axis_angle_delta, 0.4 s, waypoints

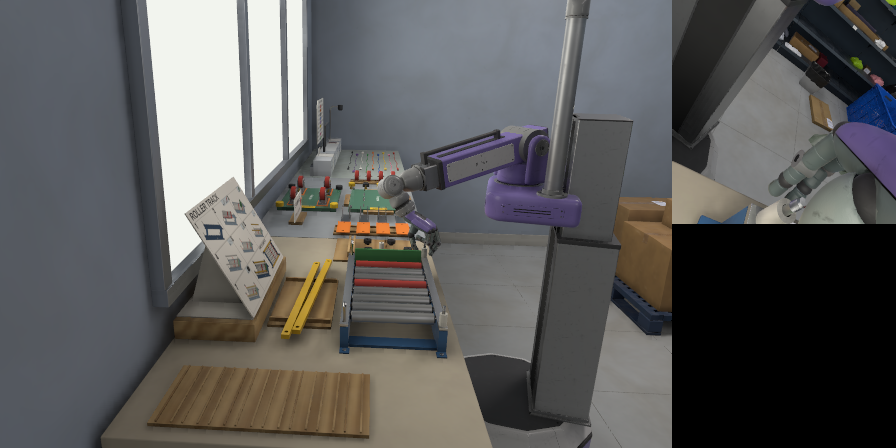R 321 302 89, -2 1 -100, -100 -2 1, 30, tips 15 26 122, 24 70 124, 6 70 123, -8 29 71, -18 30 63. Base. Camera 132 1820 633, 29 -91 -29, -95 -31 1

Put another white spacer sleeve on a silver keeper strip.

position: 0.9 -0.8 5.3; rotation: -0.02 0.00 -1.00 4.1; gripper: 3.1; thumb: 0.1 -0.1 0.0; index: 0.0 0.0 -0.1; middle: 0.0 0.0 0.0; ring: 0.0 0.2 0.6; little: 0.0 0.1 0.6
base: 0.0 0.0 0.0
